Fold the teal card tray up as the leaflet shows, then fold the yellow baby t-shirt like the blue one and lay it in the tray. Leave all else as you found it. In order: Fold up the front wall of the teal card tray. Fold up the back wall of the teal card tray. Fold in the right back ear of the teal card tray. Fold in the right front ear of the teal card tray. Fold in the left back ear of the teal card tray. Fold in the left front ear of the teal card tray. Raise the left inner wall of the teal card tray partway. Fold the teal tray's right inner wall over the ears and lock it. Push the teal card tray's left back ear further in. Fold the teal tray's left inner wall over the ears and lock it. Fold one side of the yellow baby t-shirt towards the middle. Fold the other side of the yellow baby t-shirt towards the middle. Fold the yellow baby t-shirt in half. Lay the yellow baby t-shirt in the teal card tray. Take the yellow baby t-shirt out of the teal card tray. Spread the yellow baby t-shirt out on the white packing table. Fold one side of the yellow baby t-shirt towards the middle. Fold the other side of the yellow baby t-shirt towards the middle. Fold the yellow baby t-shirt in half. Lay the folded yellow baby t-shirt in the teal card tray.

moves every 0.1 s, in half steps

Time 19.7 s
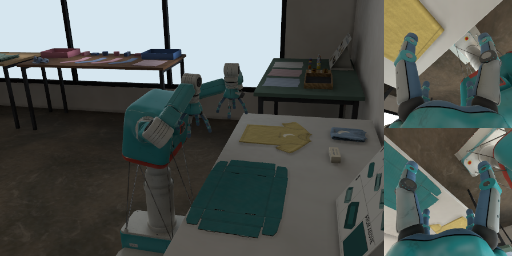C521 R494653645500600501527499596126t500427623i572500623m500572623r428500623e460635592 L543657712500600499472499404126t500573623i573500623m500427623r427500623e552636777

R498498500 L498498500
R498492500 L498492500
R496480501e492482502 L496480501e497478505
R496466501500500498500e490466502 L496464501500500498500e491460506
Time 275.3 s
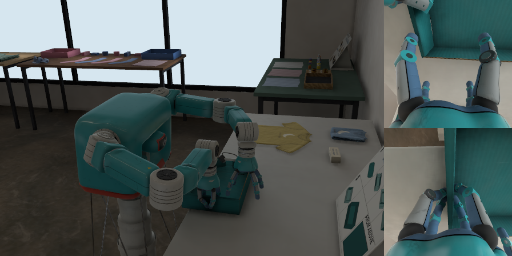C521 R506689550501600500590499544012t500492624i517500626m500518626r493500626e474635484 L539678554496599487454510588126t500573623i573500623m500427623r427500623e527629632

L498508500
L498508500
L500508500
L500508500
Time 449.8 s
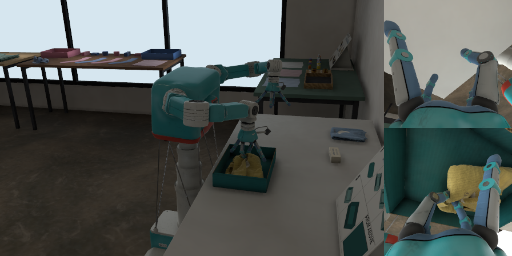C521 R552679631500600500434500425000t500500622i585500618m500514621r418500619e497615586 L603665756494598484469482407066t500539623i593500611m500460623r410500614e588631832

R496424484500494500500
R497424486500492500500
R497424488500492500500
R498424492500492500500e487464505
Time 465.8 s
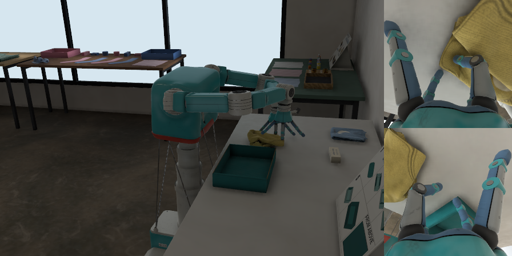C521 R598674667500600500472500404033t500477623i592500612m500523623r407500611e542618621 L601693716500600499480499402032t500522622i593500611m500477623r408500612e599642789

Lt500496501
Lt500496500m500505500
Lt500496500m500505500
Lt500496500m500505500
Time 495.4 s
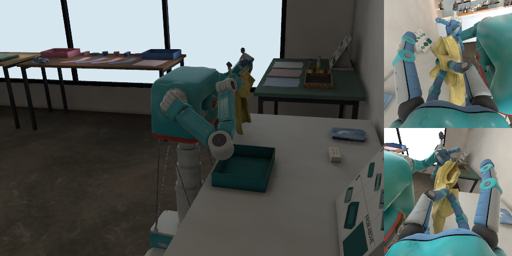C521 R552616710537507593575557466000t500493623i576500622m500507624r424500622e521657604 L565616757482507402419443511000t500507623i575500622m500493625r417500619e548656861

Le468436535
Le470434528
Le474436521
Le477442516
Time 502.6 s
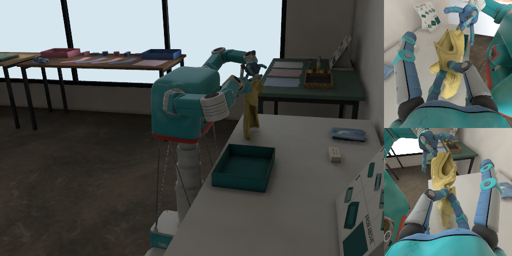C521 R565623707548525584551570450000t500493623i576500622m500507624r424500622e515613594 L578623755496525403430430485000t500506623i575500622m500493625r417500619e540615866

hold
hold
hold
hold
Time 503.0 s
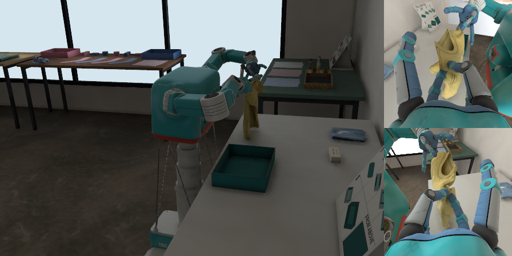C521 R565623707548525584551570450000t500493623i576500622m500507624r424500622e515613594 L578623755496525403430430485000t500506623i575500622m500493625r417500619e540615866

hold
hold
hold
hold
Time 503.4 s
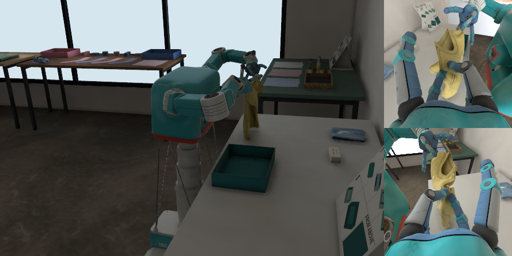C521 R565623707548525584551570450000t500493623i576500622m500507624r424500622e515613594 L578623755496525403430430485000t500506623i575500622m500493625r417500619e540615866

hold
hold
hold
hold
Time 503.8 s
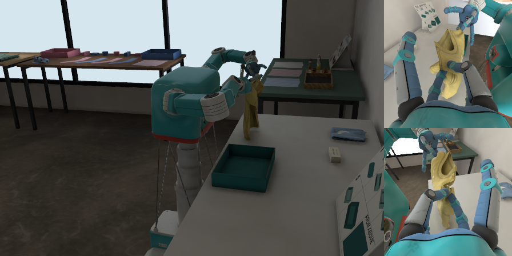C521 R565623708548525584551570450000t500493623i576500622m500507624r424500622e515613594 L578623755496525403430430485000t500506623i575500622m500493625r417500619e540615866

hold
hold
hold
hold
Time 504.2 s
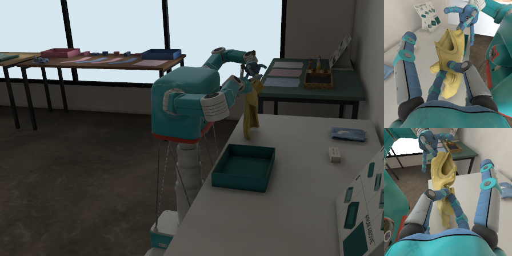C521 R565623708548525584551570450000t500493623i576500622m500507624r424500622e515613594 L578623755496525403430430485000t500506623i575500622m500493625r417500619e540615866

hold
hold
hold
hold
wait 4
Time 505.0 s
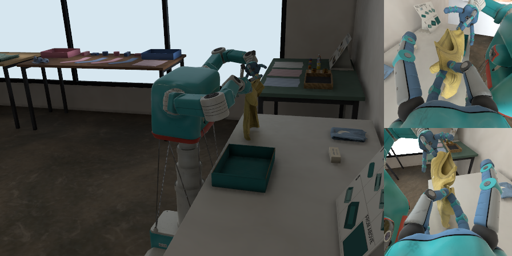C521 R565623707548525584551570450000t500493623i576500622m500507624r424500622e515613594 L578623755496525403430430485000t500506623i575500622m500493625r417500619e540615866

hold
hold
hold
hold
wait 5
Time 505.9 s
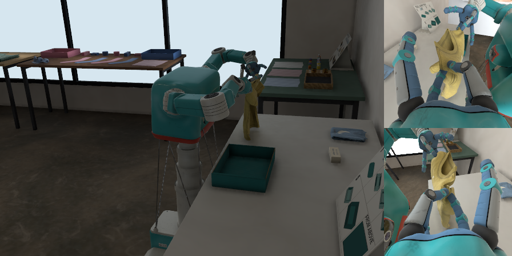C521 R565623707548525584551570450000t500493623i576500622m500507624r424500622e515613594 L578623755496525403430430485000t500506623i575500622m500493625r417500619e540615866

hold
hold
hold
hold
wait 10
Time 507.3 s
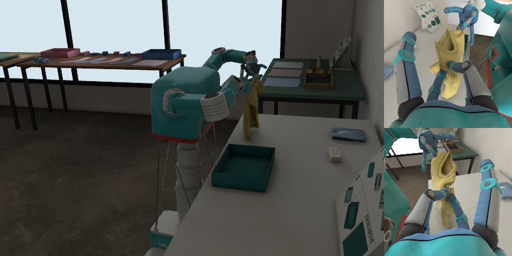C521 R565623707548525584551570450000t500493623i576500622m500507624r424500622e515613594 L578623755496525403430430485000t500506623i575500622m500493625r417500619e540615866

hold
R510502498499502502500 L510502498502498500500
R521508495497504503500e503488503 L521508495504496501500
R527512491497504503500 L529512493505496503500
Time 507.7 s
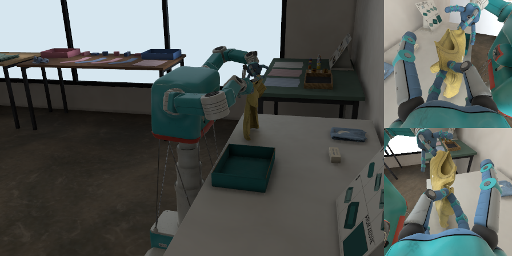C521 R567624707549527583550570448000t500493623i576500622m500507624r424500622e515611595 L581624754497526404431430483000t500506623i575500622m500493625r417500619e542613866

R529514491497504505500 L529514493505496503500
R529516491497504505500 L529516491506496500500
R531518492495504505500 L529520491506496500500
R532524490495504505500 L531524490507494502500
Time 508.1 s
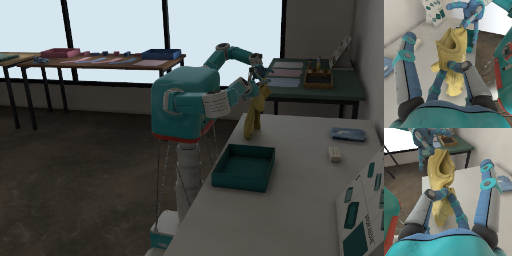C521 R575629705551531580545570444000t500493623i576500622m500507624r424500622e517610596 L588629752500531405432430477000t500506623i575500622m500493625r417500619e546608862

R532528490496506507500 L533526492507494502500
R534532489496506507500 L534532489509494504500
R536538489494506508500 L536538489509494504500
R536542489494506508500 L536544489509494504500
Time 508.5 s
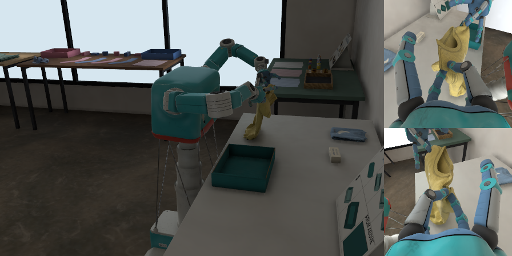C521 R583637702552537577538570440000t500493623i576500622m500507624r424500622e519611598 L596637749503537407436429470000t500506622i575500622m500493625r417500619e552601857

R537544491496506509500e517502512 L537546491510494506500
R536546489494506510500e518498514 L537546491510494506500
R536544489494506510500 L536544489510494506500
R536544489495506512500 L536544489510494506500
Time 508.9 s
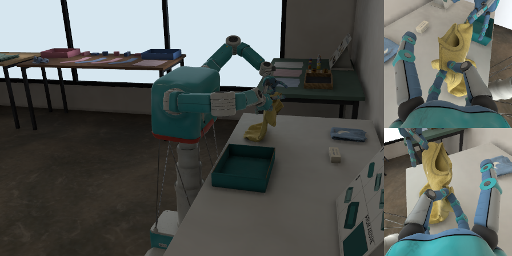C521 R590646700552543574532570436000t500493623i576500622m500507624r424500622e523612600 L604647747504543410440429463000t500506622i575500622m500493625r417500619e560596848

R534540489495506512500 L532540490510494506500
R521522495 L519522495507496502500
L506506499
hold
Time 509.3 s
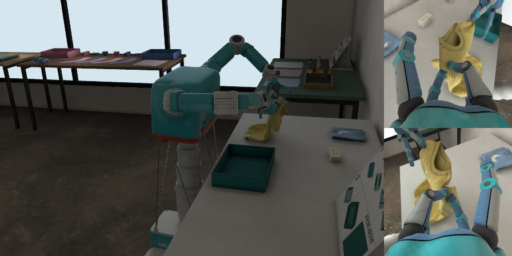C521 R595652699552547571527570434000t500493623i576500622m500507624r424500622e526612603 L608653746506547412443429458000t500506622i575500622m500493625r417500619e564595843

hold
hold
L498496500
hold
hold
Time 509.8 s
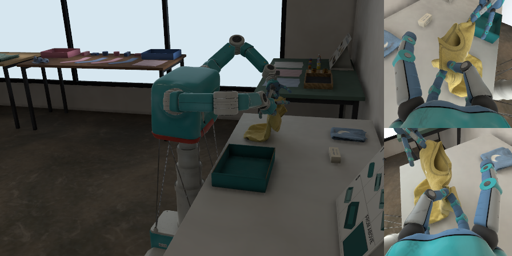C521 R595652699552547571526570434000t500493623i576500622m500507624r424500622e526612603 L608652746506547412443429458000t500506622i575500622m500493625r417500619e564595843

hold
hold
hold
hold
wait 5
